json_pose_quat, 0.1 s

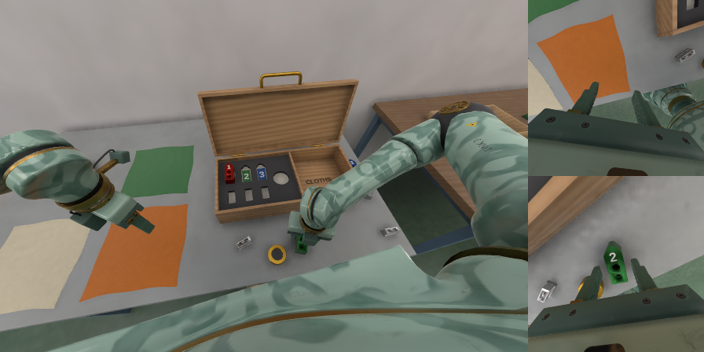R 245 -174 50, -1 0 -100, -42 -91 0, 53. L 338 230 202, 0 0 -100, -58 -81 0, 60. Base. Head -14 54. Camera 120 -18 593, 56 -14 -81, -25 -97 0
{"right": {"position": [0.245, -0.174, 0.050], "rotation": [0.001, 0.977, -0.215, -0.006], "gripper": 0.053}, "left": {"position": [0.338, 0.230, 0.202], "rotation": [0.001, 0.952, -0.307, -0.001], "gripper": 0.060}, "base": [0.000, 0.000, 0.000], "head": [-0.251, 0.950]}

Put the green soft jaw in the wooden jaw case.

{"right": {"position": [0.246, -0.174, 0.032], "rotation": [-0.001, 0.977, -0.215, -0.005]}, "left": {"position": [0.337, 0.230, 0.202]}}
